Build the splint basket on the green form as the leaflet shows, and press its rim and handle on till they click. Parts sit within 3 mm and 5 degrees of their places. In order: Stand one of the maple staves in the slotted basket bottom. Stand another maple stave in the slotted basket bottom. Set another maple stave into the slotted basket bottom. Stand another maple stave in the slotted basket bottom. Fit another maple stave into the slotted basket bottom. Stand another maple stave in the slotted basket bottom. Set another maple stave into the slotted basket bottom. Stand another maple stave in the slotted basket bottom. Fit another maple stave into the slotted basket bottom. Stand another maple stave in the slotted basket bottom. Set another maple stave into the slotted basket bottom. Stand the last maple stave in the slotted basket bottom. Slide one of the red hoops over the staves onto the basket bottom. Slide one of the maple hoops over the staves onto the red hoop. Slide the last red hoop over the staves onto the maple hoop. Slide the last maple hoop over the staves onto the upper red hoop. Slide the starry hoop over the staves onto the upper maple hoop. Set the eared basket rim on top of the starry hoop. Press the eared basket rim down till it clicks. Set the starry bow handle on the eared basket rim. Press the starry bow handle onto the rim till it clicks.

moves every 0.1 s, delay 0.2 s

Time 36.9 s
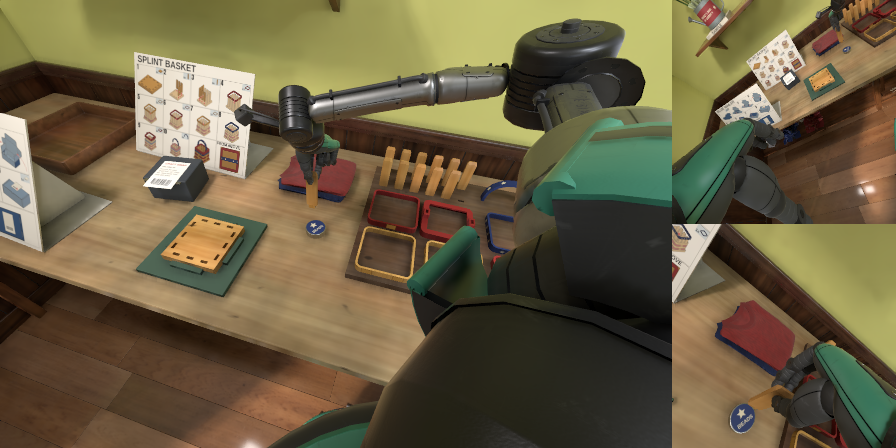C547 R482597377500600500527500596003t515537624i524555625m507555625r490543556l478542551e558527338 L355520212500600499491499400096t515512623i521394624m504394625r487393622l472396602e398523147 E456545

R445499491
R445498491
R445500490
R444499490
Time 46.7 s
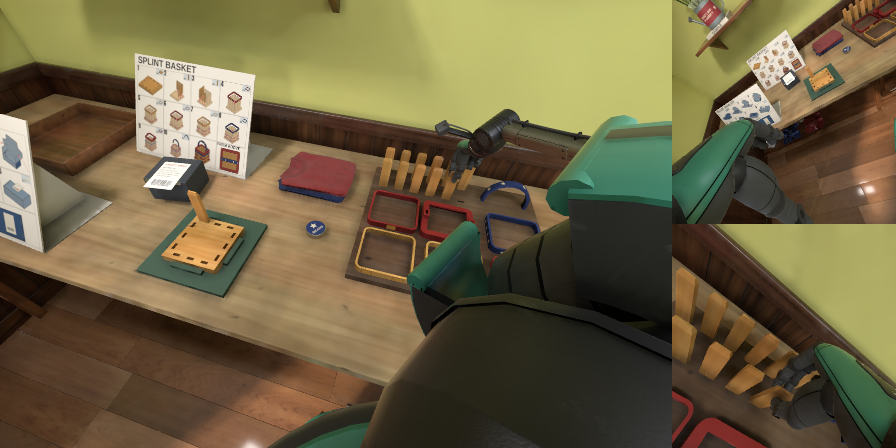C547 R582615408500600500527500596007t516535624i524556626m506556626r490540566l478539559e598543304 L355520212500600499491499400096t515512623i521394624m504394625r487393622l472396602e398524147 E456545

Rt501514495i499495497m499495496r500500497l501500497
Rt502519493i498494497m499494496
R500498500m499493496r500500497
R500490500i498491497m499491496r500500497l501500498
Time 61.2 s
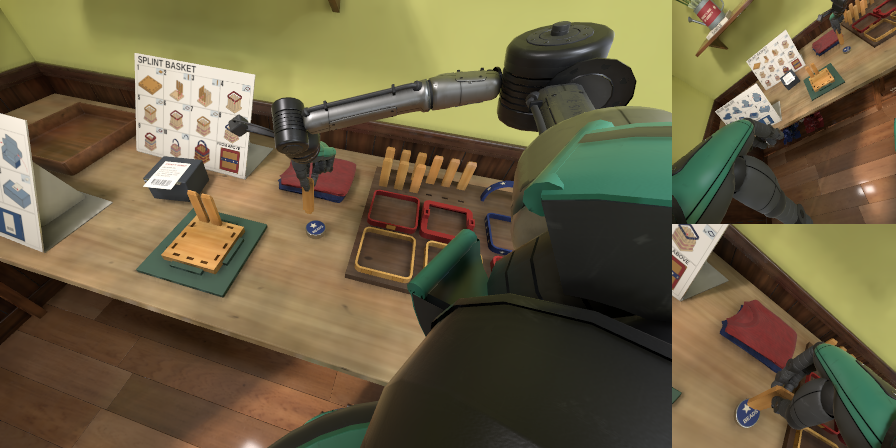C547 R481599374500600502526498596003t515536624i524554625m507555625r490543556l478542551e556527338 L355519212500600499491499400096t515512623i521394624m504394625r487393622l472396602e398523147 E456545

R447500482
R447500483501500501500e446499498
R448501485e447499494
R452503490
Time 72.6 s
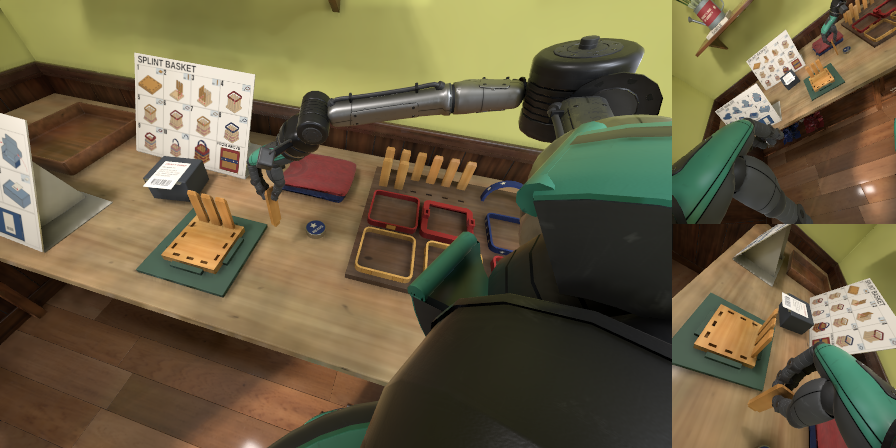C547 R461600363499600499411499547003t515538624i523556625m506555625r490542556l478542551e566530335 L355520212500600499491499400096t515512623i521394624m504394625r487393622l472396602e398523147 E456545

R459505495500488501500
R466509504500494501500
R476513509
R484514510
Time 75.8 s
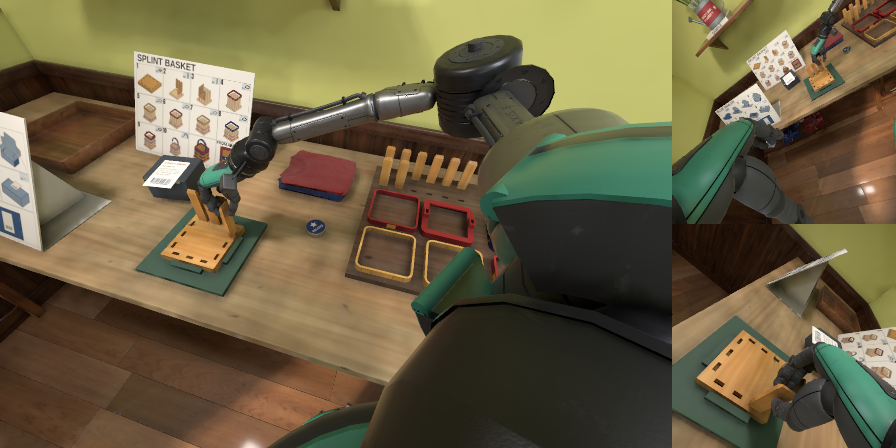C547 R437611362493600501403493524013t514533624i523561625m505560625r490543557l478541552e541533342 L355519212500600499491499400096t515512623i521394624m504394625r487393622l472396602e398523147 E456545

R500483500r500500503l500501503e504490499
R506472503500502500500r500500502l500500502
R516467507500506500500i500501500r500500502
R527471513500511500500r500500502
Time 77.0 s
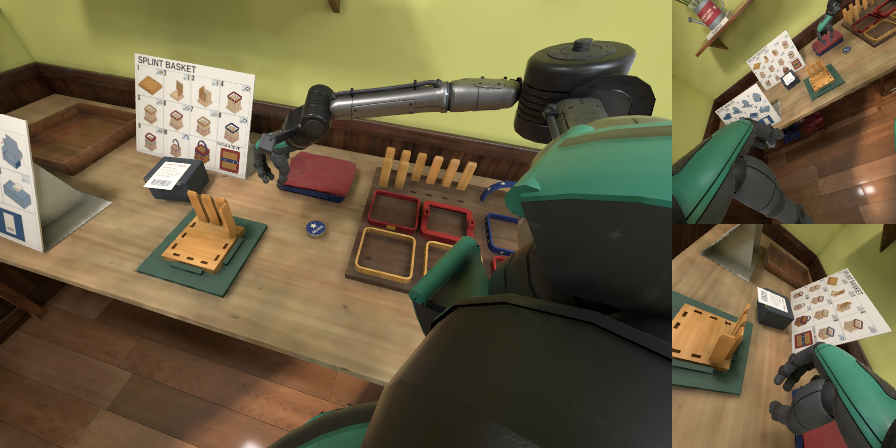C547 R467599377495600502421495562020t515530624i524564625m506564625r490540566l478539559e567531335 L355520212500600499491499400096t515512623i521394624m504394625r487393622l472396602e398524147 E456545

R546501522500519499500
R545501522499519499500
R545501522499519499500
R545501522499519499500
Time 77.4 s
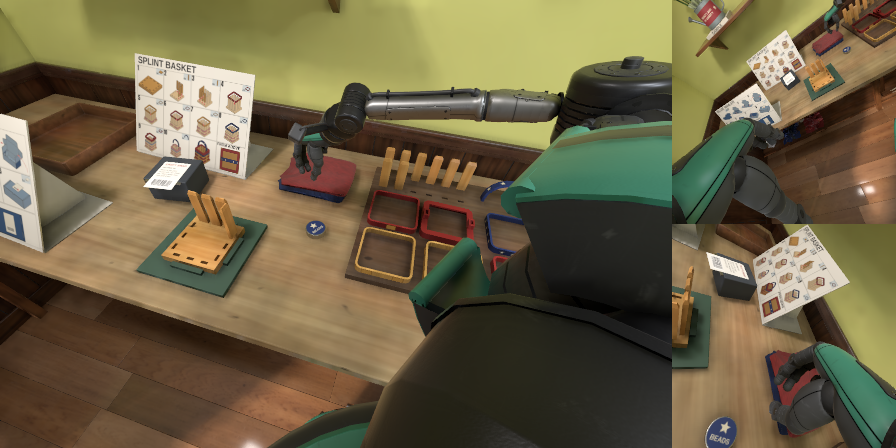C547 R486599386496600502441496581020t515530624i524564625m506564625r490540566l478539559e577533328 L355520212500600499491499400096t515512623i521394624m504394625r487393622l472396602e398524147 E456545

R545501522500519499500
R546501522500519499500
R546501522499519499500
R545501522499519499500e506504493
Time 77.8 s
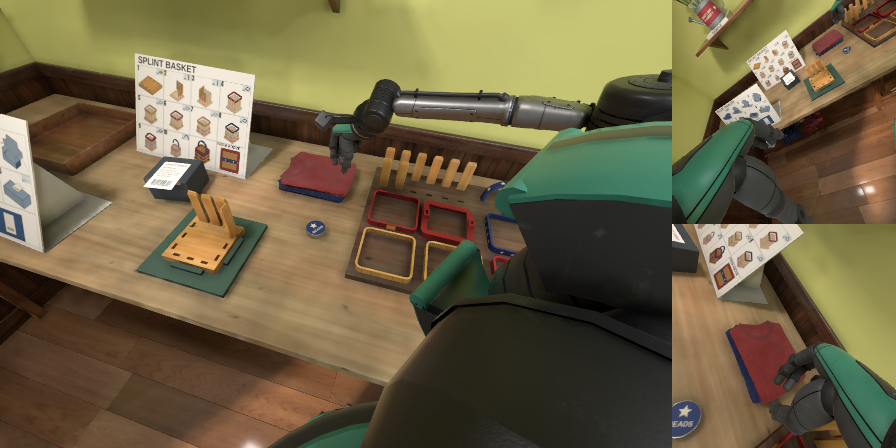C547 R505600396497600502465497594020t515530624i524564625m506564625r490540566l478539559e584534323 L355520212500600499491499400096t515512623i521394624m504394625r487393622l472396602e398524147 E456545

R545501522499519499500e504504495
R545501522500518499500e503503496
R545500522500518499500e501500498
R545502521499519499500e498500501
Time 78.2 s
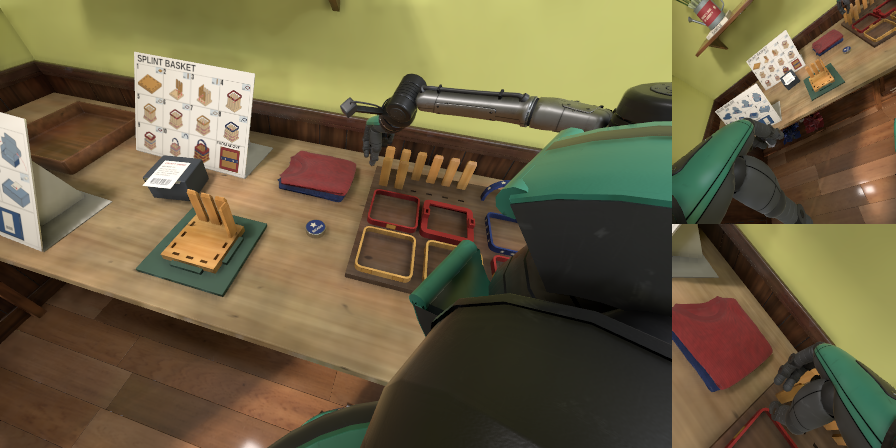C547 R524600405499600501492499600020t515530624i524564625m506564625r490540566l478539559e587535320 L355519212500600499491499400096t515512623i521394624m504394625r487393622l472396602e398523147 E456545

R543504521499518499500e497499503
R534510517500514499500e496499504
R521517510500509499500e495500505
R509516505
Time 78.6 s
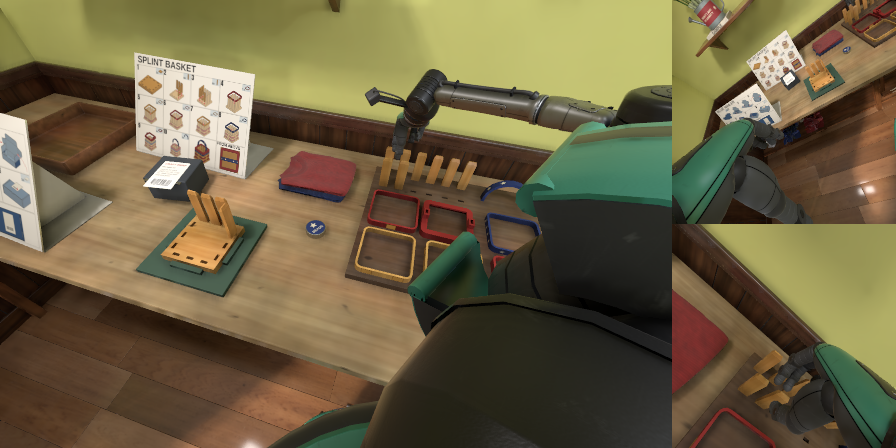C547 R543601414499600500519500598020t515530624i524564625m506564625r490540566l478539559e587535321 L355520212500600499491499400096t515512623i521394624m504394625r487393622l472396602e398523147 E456545

hold
hold
hold
hold
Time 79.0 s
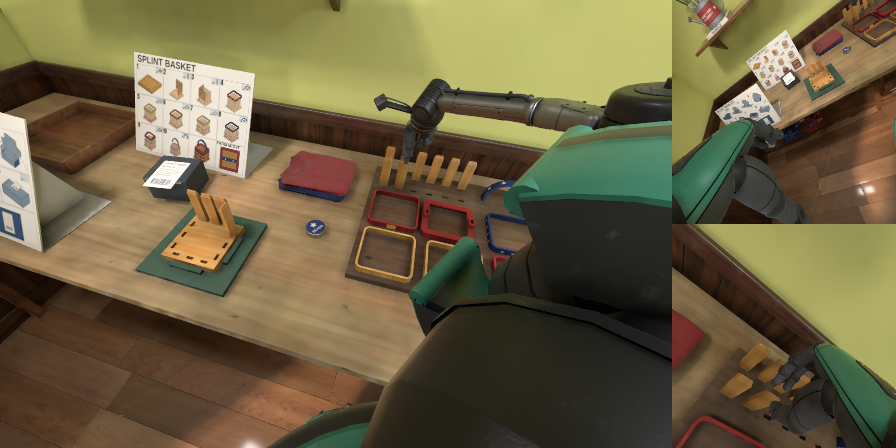C547 R549606417500600499527500596020t515530624i524564625m506564625r490540566l478539559e585535322 L355520212500600499491499400096t515512623i521394624m504394625r487393622l472396602e398523147 E456545

R500500500
R500502500
R500508500
R500515499
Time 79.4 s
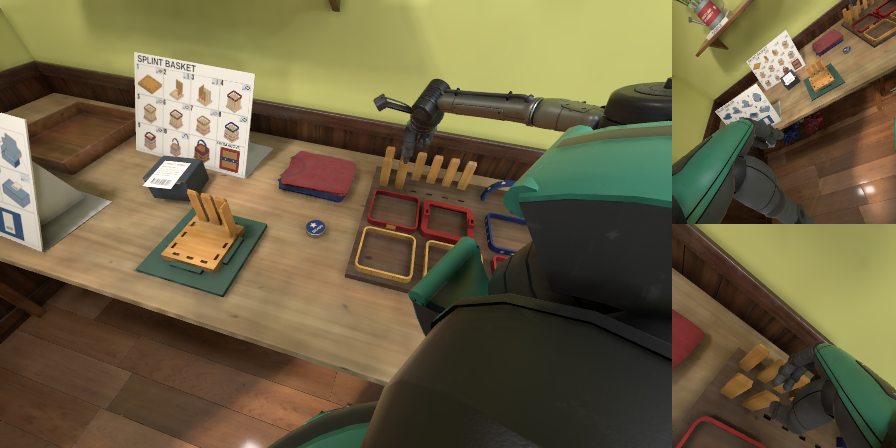C547 R549606417500600500526500596020t515530624i524564625m506564625r490540566l478539559e585535322 L355520212500600499491499400096t515512623i521394624m504394625r487393622l472396602e398523147 E456545

R500519499
R499518500
R500511500
hold
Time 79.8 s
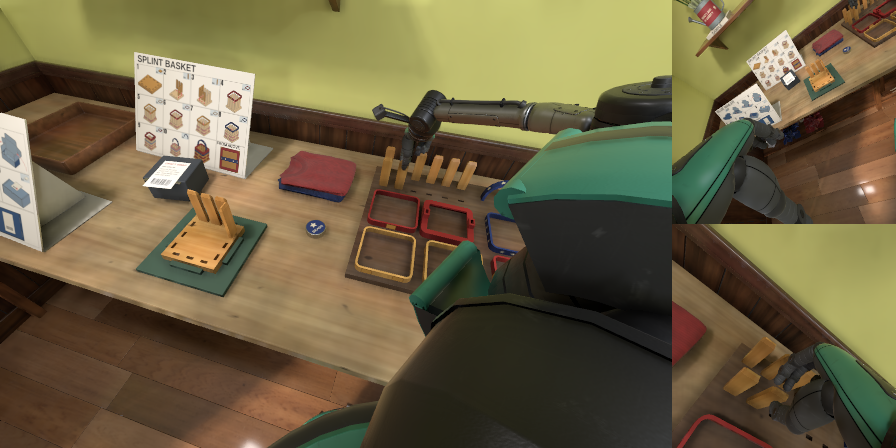C547 R548613417500600500526500596020t515530624i524564625m506564625r490540566l478539559e584535323 L355520212500600499491499400096t515512623i521394624m504394625r487393622l472396602e398523147 E456545

hold
Rt500502500i500497500m500497500
Rt500504500i500495500m500495500
Ri500495500m500495500
Rt500504500i500495500m500495500
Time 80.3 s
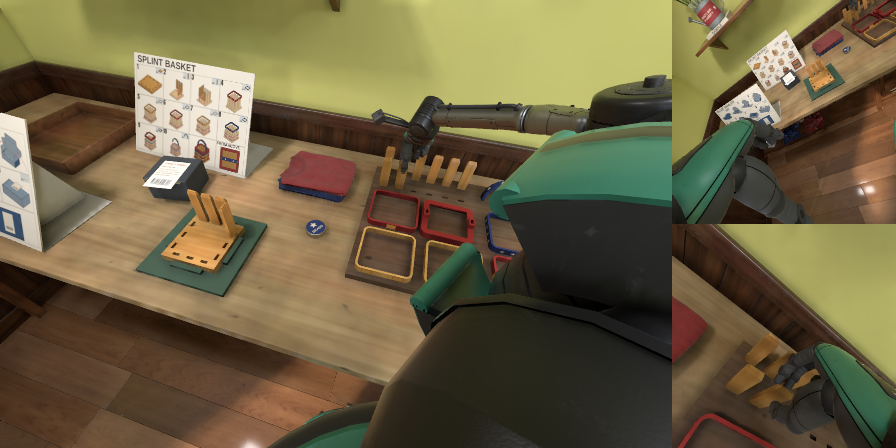C547 R548614417500600500526500596019t515530624i524564625m506563625r490540566l478539559e583535324 L355520212500600499491499400096t515512623i521394624m504394625r487393622l472396602e398523147 E456545

Rt500503500i500495500m500495500
Rt500503500i500494500m500495500
Rt500504500i500494500m500495500
Rt500502499i499498499m500499499
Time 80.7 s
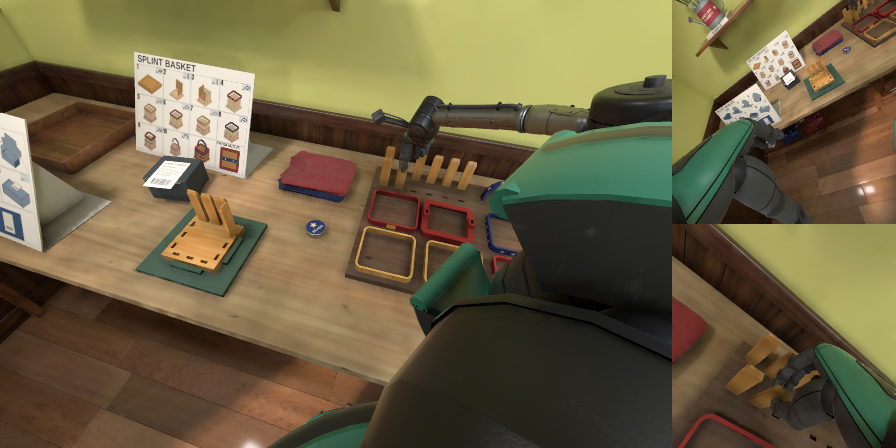C547 R548614417500600500526500596007t515535624i524557626m506557625r490540566l478539559e583535324 L355520212500600499491499400096t515512623i521394624m504394625r487393622l472396602e398523147 E456545

Rt501509497i498496498m499497498r500501498l501500499
Rt501516494i498494497m499494496r500500497l501500497
R500499500t502517494i498493497m499493496r500500497
R500491500i499492496m500492496r500500497l501500497
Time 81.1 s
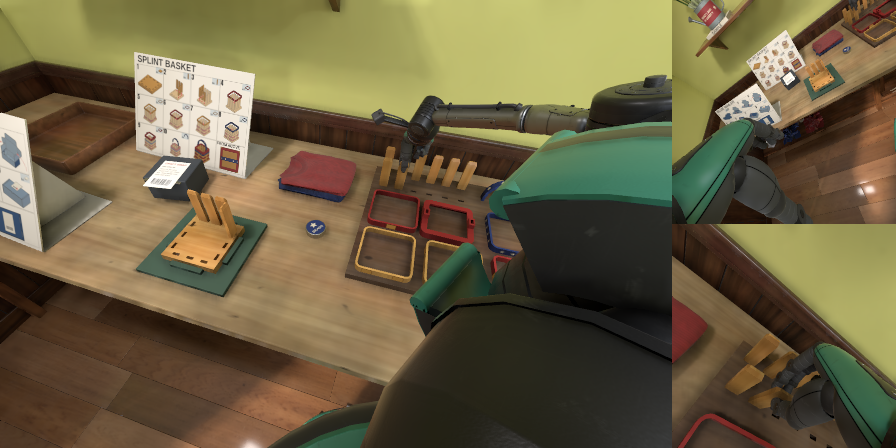C547 R548614417500600500526500596005t515535624i524555626m506555625r490540566l479539559e583535324 L355520212500600499491499400096t515512623i521394624m504394625r487393622l472396602e398523147 E456545

R499480498r500500497
R497469491i499492497r500500497l501501498
R494463482500499501500r500500497l500500498
R482470473500494501500e516506481
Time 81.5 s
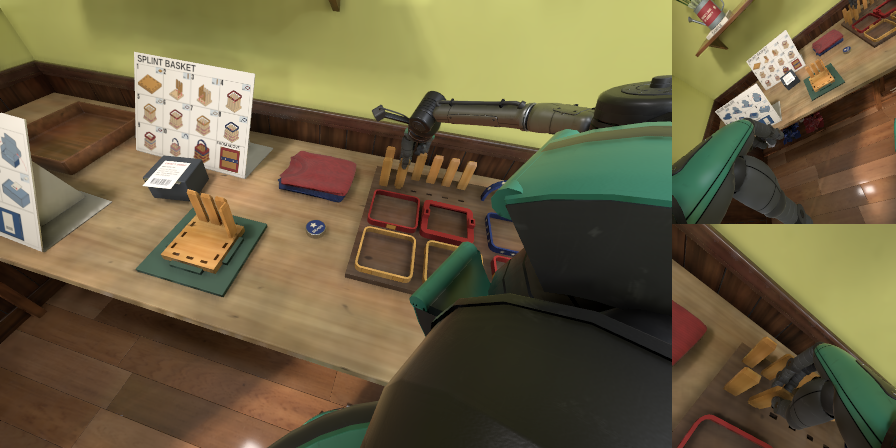C547 R548611416500600500526500596003t515536624i524554625m507554625r490540562l479539556e584535323 L355520212500600499491499400096t515512623i521394624m504394625r487393622l472396602e398523147 E456545

R469481467500489500500r500501497l500500498
R459492468500484500500
R456498471500481500500
R454502473500479500500r499501499l500501499
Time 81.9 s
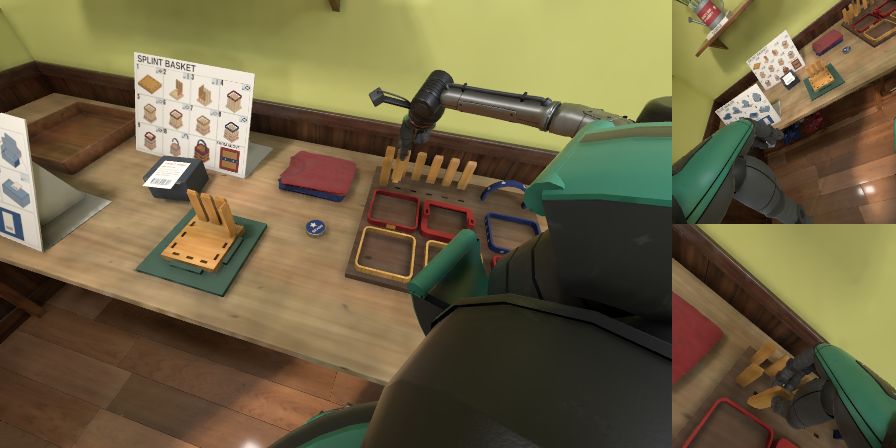C547 R541598407500600501519499598003t515536624i524554625m507554625r490540559l479539553e591537316 L355519212500600499491499400096t515512623i521394624m504394625r487393622l472396602e397523148 E456545

R454501473500479501500
R454501473500480501500
R454500473500480501500r500501499l500501499
R454500474500480501500
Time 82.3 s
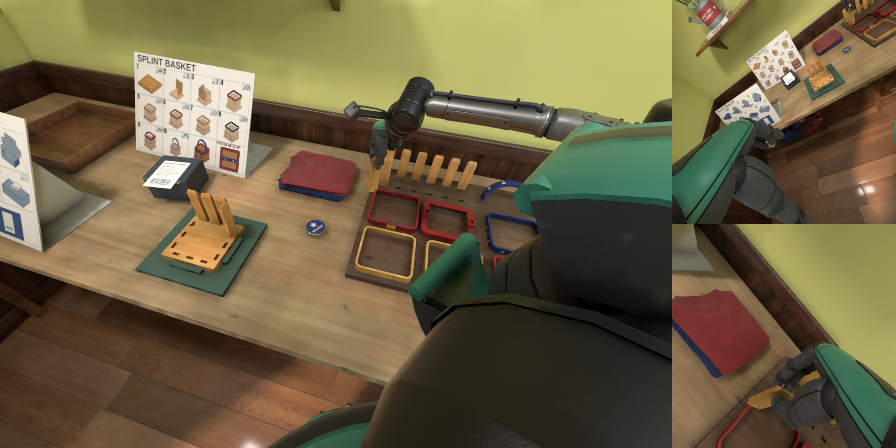C547 R523598395500600501490499600003t515536624i524554625m507554625r490541557l479540552e591537315 L355519212500600499491499400096t515512623i521394624m504394625r487393622l472396602e398523147 E456545

R455501474500480501500
R454501474500480501500
R454500473500480501500
R455500473500480501500
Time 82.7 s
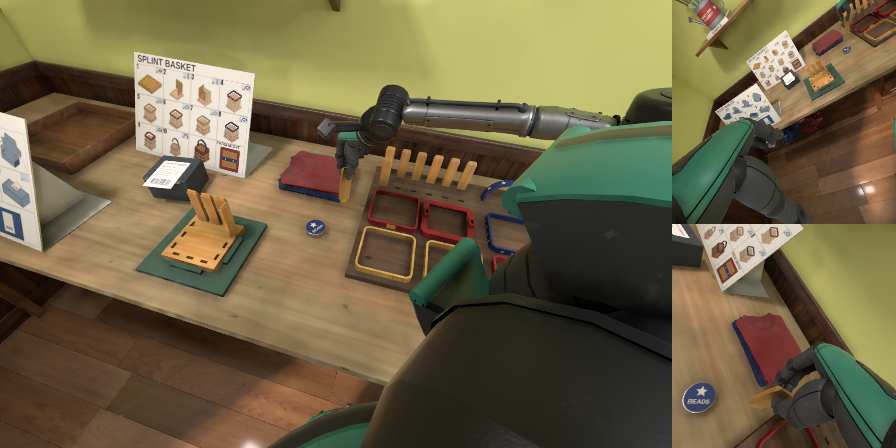C547 R503599384499600501462498593003t515536624i524554625m507554625r490542556l478541551e588535319 L355519212500600499491499400096t515512623i521394624m504394625r487393622l472396602e398523147 E456545

R455501473500480500500
R455501474500480500500e477492518
R455500474500480501500e475490519
R455499474500480501500e472490518
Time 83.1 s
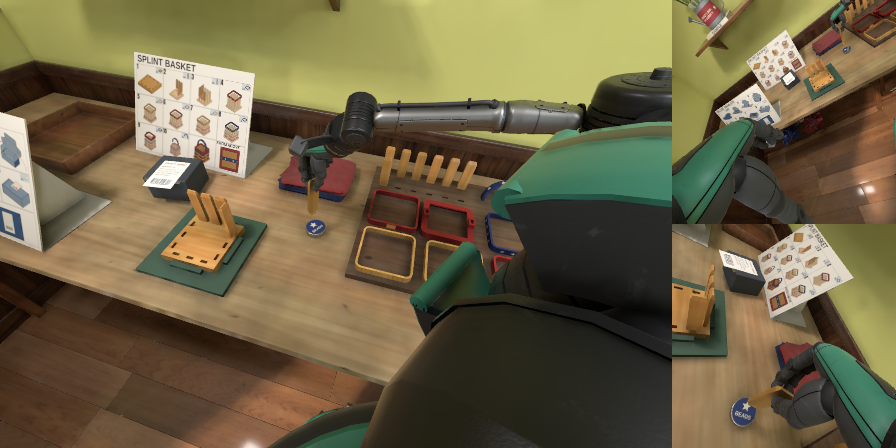C547 R484599372498600501437498578003t515536624i524554625m507554625r490542556l478541551e581534326 L355519212500600499491499400096t515512623i521394624m504394625r487393622l472396602e398523147 E456545

R455501474501480501500e468493518
R454500474501479501500
R454500474500480501500
R455501476500481501500
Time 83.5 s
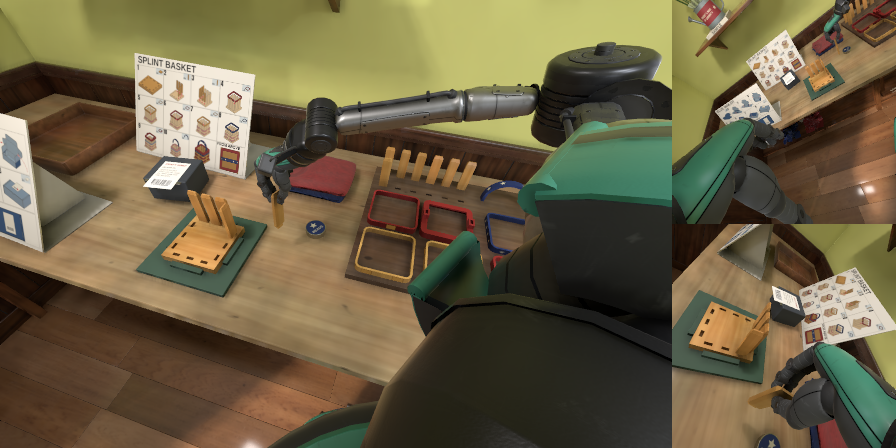C547 R465600361497600501417497556003t515536624i524554625m507554625r490542556l478541551e568530334 L355520212500600499491499400096t515512623i521394624m504394625r487393622l472396602e398523147 E456545

R456502480500483501500
R461506491500488501500
R467509503500493501500
R476513509
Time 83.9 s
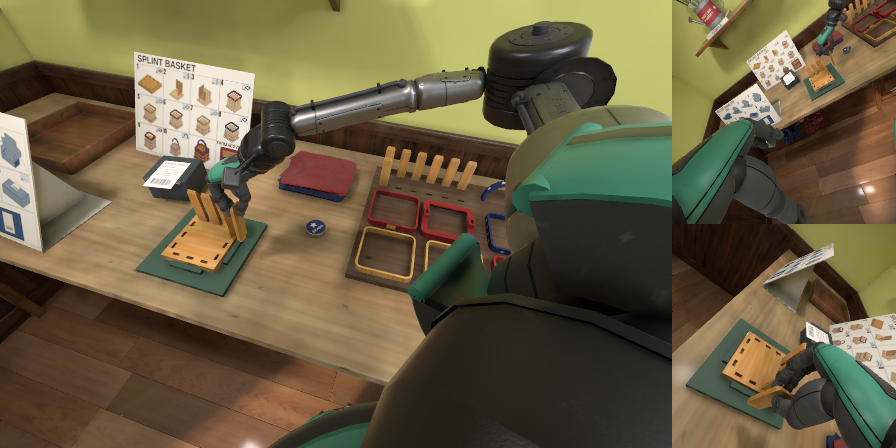C547 R446600351496600500405496531003t515536624i524554625m507554625r490542556l478541551e552528340 L355519212500600499491499400096t515512623i521394624m504394625r487393622l472396602e398523147 E456545

R483514509
R492509506501500500500e487501501
Re496497500
hold
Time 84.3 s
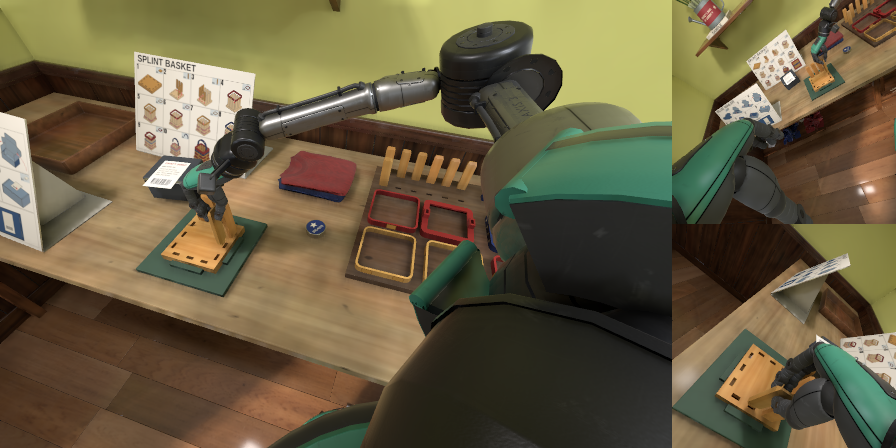C547 R435605353496600500403496525003t515536624i524554625m507554625r490542556l478541551e541530342 L355520212500600499491499400096t515512623i521394624m504394625r487393622l472396602e398523147 E456545

R501500500
hold
R500503500500502498500
R501504500500503496500
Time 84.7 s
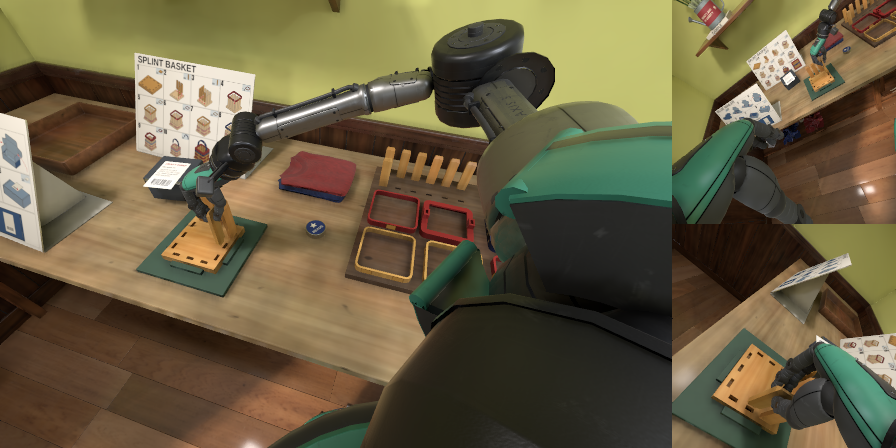C547 R434606354496600501403496525003t515536624i524554625m507554625r490542556l478541551e539529342 L355520212500600499491499400096t515512623i521394624m504394625r487393622l472396602e398523147 E456545

R501505501500503496500
R501505501
R501506500
R500506499
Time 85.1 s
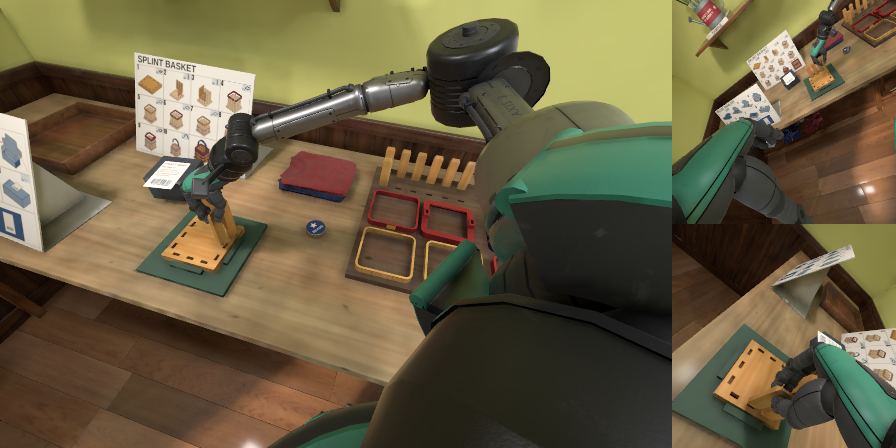C547 R434607354500600501404500528003t515536624i524554625m507554625r490542556l478541551e537529342 L355520212500600499491499400096t515512623i521394624m504394625r487393622l472396602e398523147 E456545

R500506500
R500505500
R500504500
R500503500
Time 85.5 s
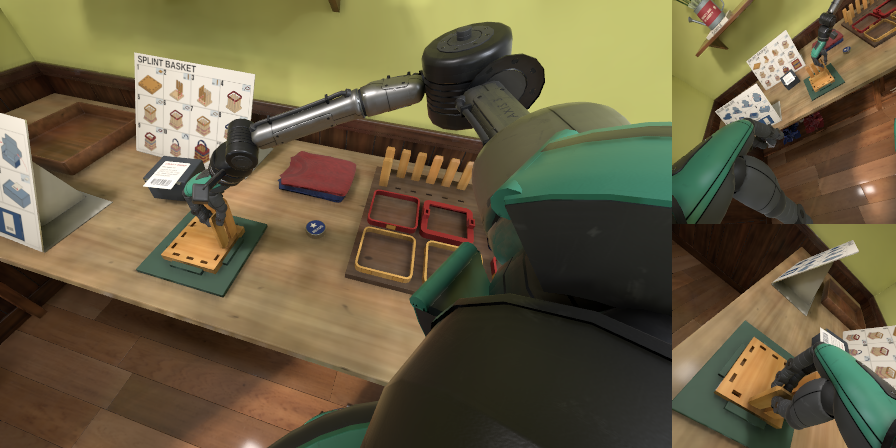C547 R435610354500600501404500528003t515536624i524554625m507554625r490542556l478541551e537530342 L355520212500600499491499400096t515512623i521394624m504394625r487393622l472396602e398523147 E456545

hold
hold
Rt502512496i498494498m499495498r500501500
Rt500503499i499498499m500498499r500501500
Rt500499500i500501500m500501500r500499500
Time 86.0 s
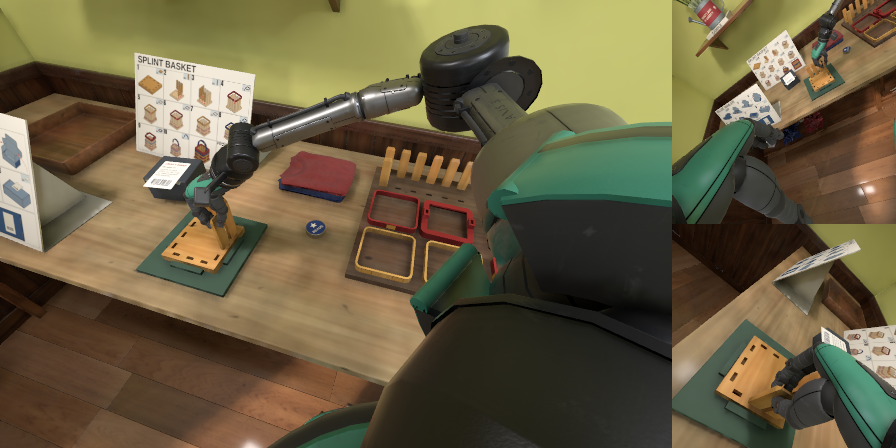C547 R434611354500600501404500528004t515535624i524555625m507555625r490543556l478541551e536531342 L355520212500600499491499400096t515512623i521394624m504394625r487393622l472396602e398523147 E456545

Rt500499500i500501500m500501500r500499500
Rt500498500i500502500m500502500
Rt500498500i500503500m500503500
Rt500497500i500504500m500504500
Ri500505500m500505500r500499502l500499501
Rt500499500r500499504l500499503
Rl501498506
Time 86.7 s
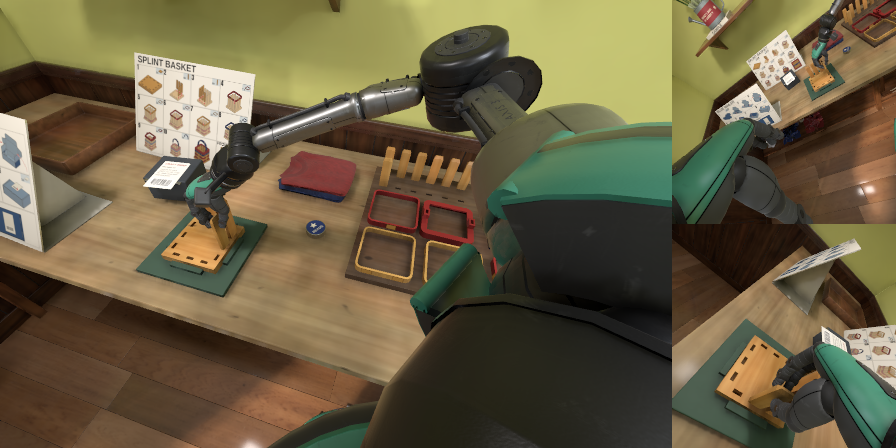C547 R435612354500600501404500528012t515532624i524559625m507559625r490542556l478541551e536531342 L355520212500600499491499400096t515512623i521394624m504394625r487393622l472396602e398523147 E456545

R500497500t500498500i500503500m500503500r500499506
R500486500
R503474502500501500500r500500504l500500502
R513467508500505500500r500500502l500500502
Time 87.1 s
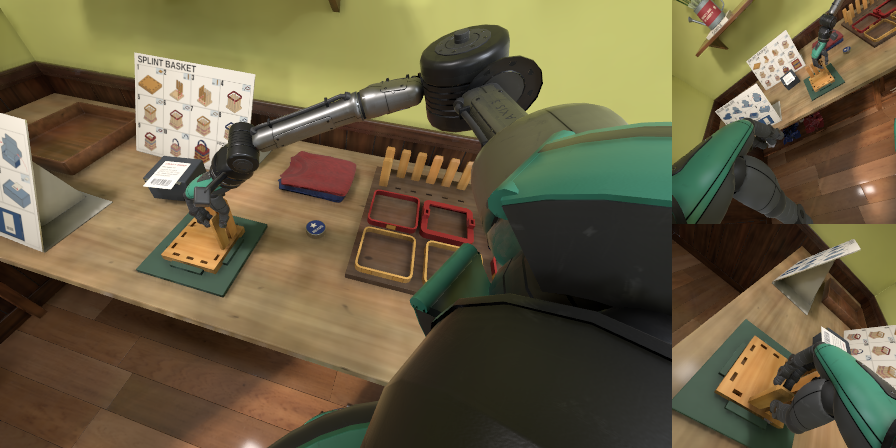C547 R435611354500600501404500528018t515530624i524563625m507563625r490540562l479539557e536531342 L355520212500600499491499400096t515512623i521394624m504394625r487393622l472396602e398523147 E456545

R524469515500511500500r500500502e526488497
R535481522500516500500l500500502e533491495
R543494527500518500500
R546501529500519500500
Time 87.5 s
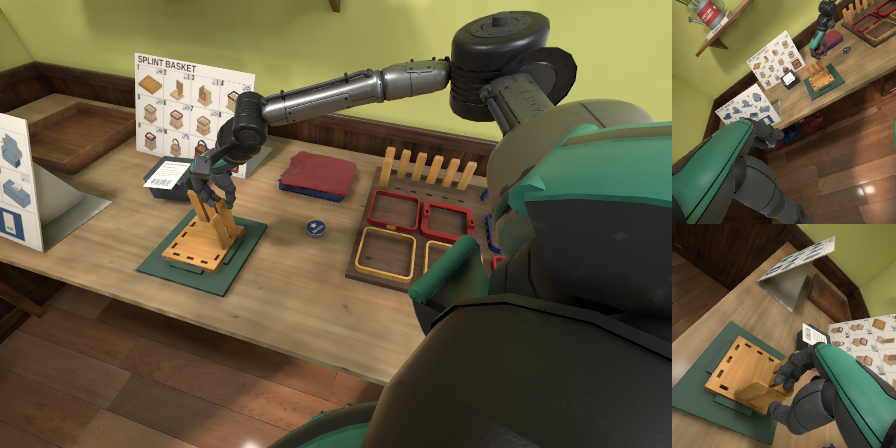C547 R441599358500600501408500538020t515530624i524564625m507564625r490540566l478539559e544527341 L355520212500600499491499400096t515512623i521394624m504394625r487393622l472396602e398523147 E456545

R546502529500520500500
R545501529500520500500
R545501529500520499500
R546502529500520499500
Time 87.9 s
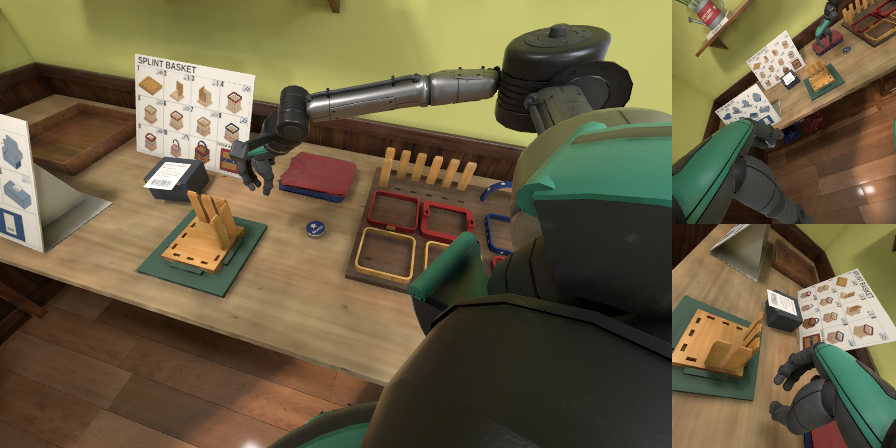C547 R460599370500600501422499563020t515529624i524564625m507564625r490540566l478539560e559528338 L355520212500600499491499400096t515512623i521394624m504394625r487393622l472396602e398524147 E456545

R546501529500520500500
R546501529500520500500
R545501529500520500500
R545501529500520499500
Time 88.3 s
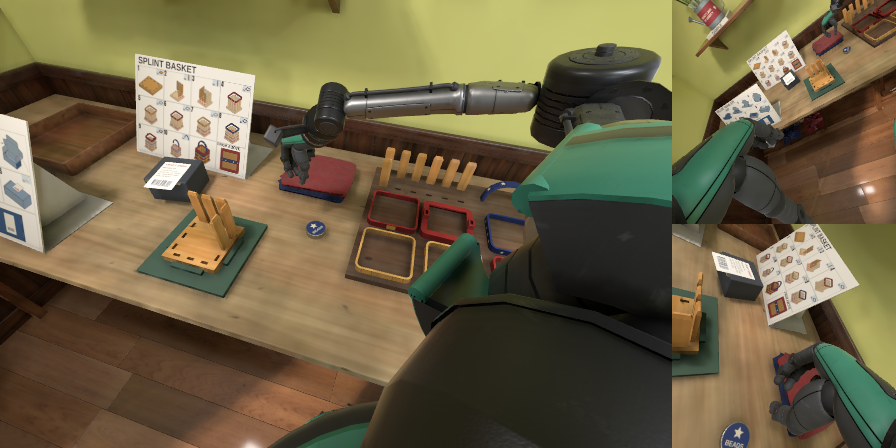C547 R479599383500600500443500582020t515529624i524564625m507564625r490540566l478539560e570531333 L355520212500600499491499400096t515512623i521394624m504394625r487393622l472396602e398524147 E456545

R545501529500519499500
R546501529500519500500
R546501529500520500500
R546501529500520500500
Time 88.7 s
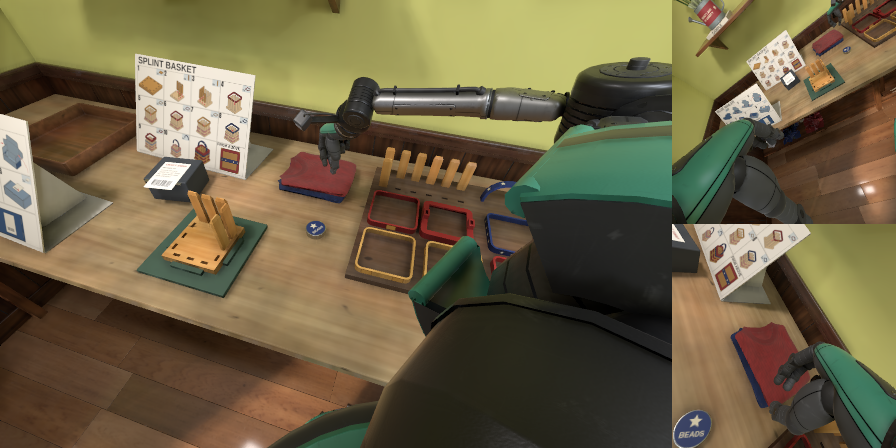C547 R498600395500600500469500595020t515529624i524564625m507564625r490540566l478539560e577533329 L355520212500600499491499400096t515512623i521394624m504394625r487393622l472396602e398524147 E456545

R545502529500520500500
R545501529501520500500
R545501529501520499500
R544503528500519499500
